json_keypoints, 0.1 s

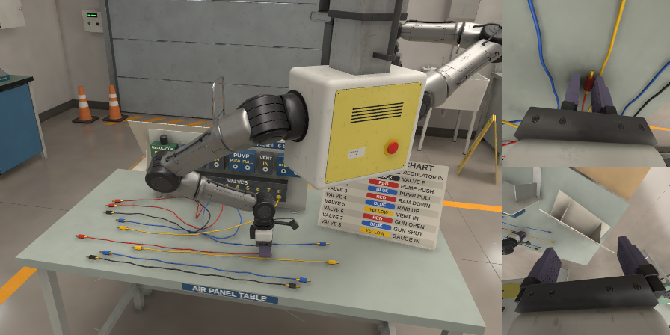R 326 -402 525, 0 0 -100, 0 -100 0, 94. L 166 148 20, -4 -6 -100, -86 51 0, 22. Base. Camera -764 652 828, 82 -39 -43, -42 -91 3
{"right": {"points": [326.3, -402.0, 645.4, 326.3, -345.0, 525.3, 326.2, -459.0, 525.4]}, "left": {"points": [170.5, 155.1, 139.4, 147.5, 158.5, 19.8, 183.8, 137.1, 19.6]}, "base": [0.0, 0.0, 0.000]}

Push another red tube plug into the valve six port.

{"right": {"points": [326.3, -402.0, 645.5, 326.4, -345.1, 525.4, 326.2, -459.1, 525.5]}, "left": {"points": [176.9, 151.9, 139.4, 154.0, 155.3, 19.8, 190.2, 133.9, 19.7]}, "base": [0.0, -0.1, 0.000]}
